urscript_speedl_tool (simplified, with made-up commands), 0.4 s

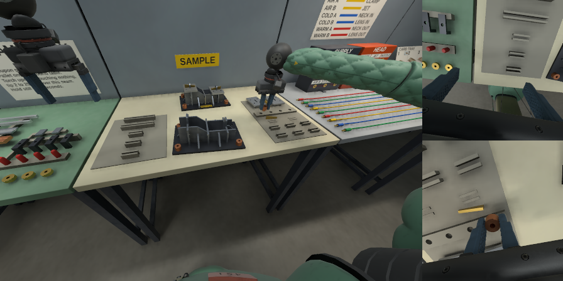R 254 327 603, 1 100 0, -99 1 -12, 23. L -387 175 374, 0 100 0, 99 0 11, 110. Camera 388, 0 67 74, 100 0 0

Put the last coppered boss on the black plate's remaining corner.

right: speedl(in_tool([0.055, 0.221, -0.009, 0.00, 0.00, 0.00]), a=5)
right: rq_move(255)
left: speedl(in_tool([0.000, -0.001, 0.000, 0.00, 0.00, 0.00]), a=5)
left: rq_move(0)
